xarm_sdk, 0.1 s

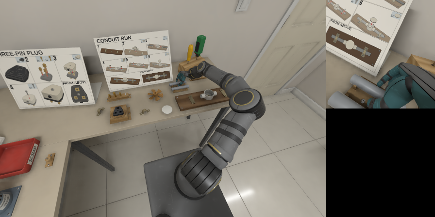R 598 -127 19, 1 44 -90, 100 -1 1, 19, tips 13 17 104, 13 61 106, 5 36 62. Base. Head -16 53. Camera 11 138 578, 58 -16 -80, -27 -96 0
arm.set_servo_cartesian([598.1, -127.3, 18.9, 179.7, -25.9, 89.5])
arm.set_gripper_position(196)
arm.move_thumb(13.0, 17.3, 104.3)
arm.move_index(12.9, 60.5, 105.6)
arm.move_middle(5.1, 36.5, 62.3)
base.move(0.0, 0.0, 0.0)
head.move(-15.6, 52.9)

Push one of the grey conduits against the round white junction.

arm.set_servo_cartesian([598.2, -126.9, 19.2, 179.6, -25.9, 89.5])
arm.set_gripper_position(143)
arm.move_thumb(13.0, 22.3, 104.3)
arm.move_index(12.8, 54.5, 105.6)
arm.move_middle(5.0, 36.2, 62.4)
base.move(0.1, -0.2, 0.0)
head.move(-15.7, 52.9)
